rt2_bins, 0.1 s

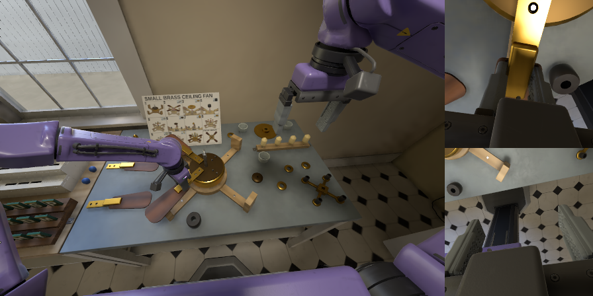R 372 -203 460, 0 0 -100, 0 -100 0, 94. L 435 132 122, 0 0 -100, -70 -72 0, 30. Base. Camera 129 -7 675, 66 -6 -75, -9 -100 0

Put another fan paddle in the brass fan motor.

0 128 128 128 128 128 128 0 128 128 128 128 128 128 203 128 128 128
